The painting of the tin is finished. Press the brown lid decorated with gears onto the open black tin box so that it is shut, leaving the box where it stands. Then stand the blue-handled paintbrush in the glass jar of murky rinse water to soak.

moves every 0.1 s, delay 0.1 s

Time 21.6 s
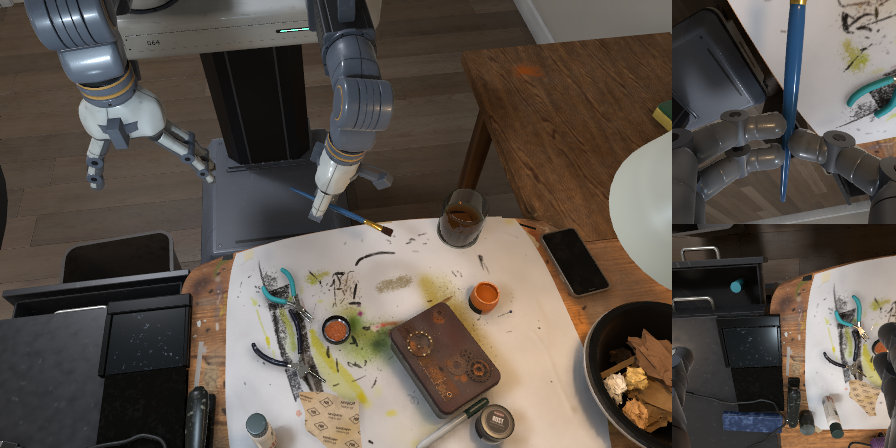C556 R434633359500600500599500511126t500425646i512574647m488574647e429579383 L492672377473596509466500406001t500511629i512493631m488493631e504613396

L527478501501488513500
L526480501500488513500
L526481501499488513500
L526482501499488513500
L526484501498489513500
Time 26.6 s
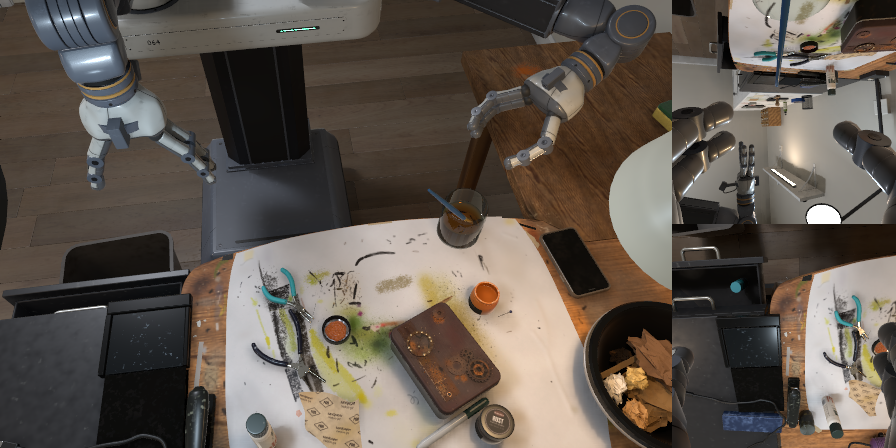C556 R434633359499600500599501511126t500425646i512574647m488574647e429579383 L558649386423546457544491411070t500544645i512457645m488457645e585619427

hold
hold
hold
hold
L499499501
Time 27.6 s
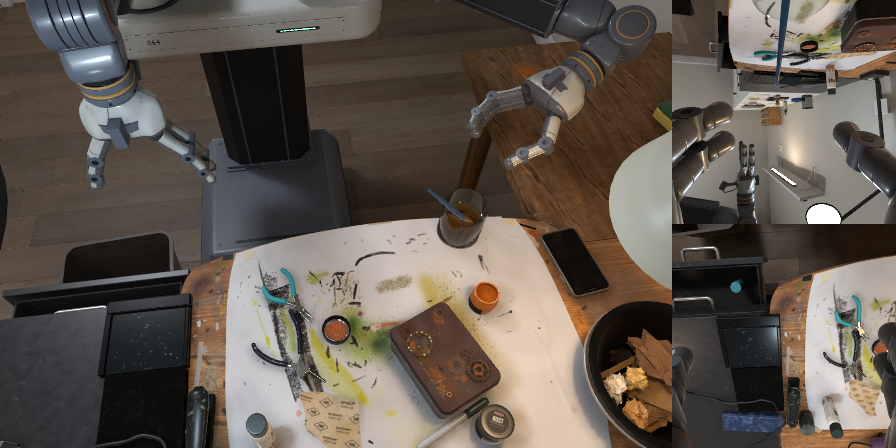C556 R434633359499600500599501511126t500425646i512574647m488574647e429579383 L558649386423546457544491411070t500544645i512457645m488457645e585619428

hold
hold
hold
hold
hold
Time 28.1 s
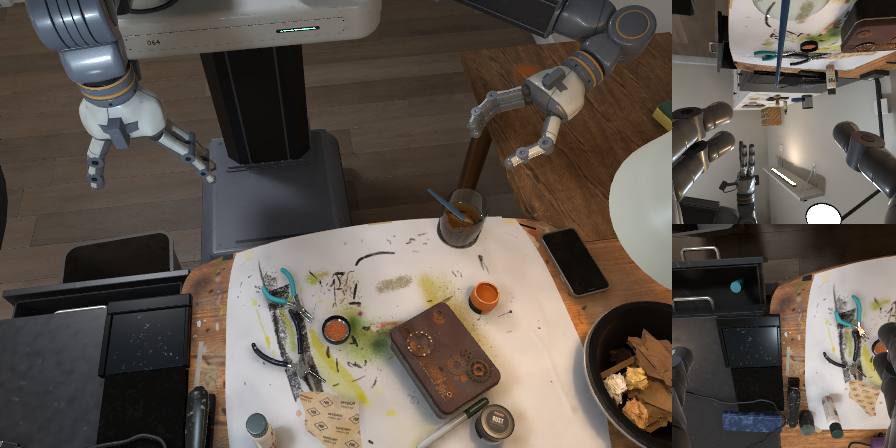C556 R434633359499600500599501511126t500425646i512574647m488574647e429579383 L558649386423546457544491411070t500544645i512457645m488457645e585619428

hold
hold
hold
hold
hold
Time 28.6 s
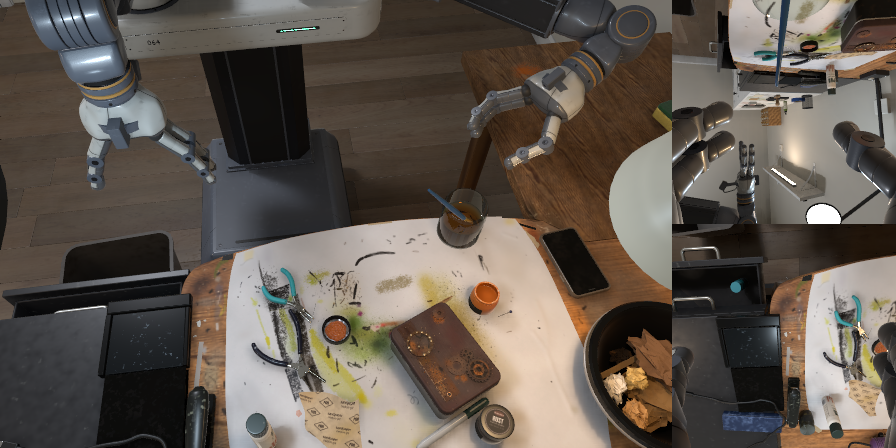C556 R434633359499600500599501511126t500425646i512574647m488574647e429579383 L558649386423546457544491411070t500544645i512457645m488457645e585619428

done
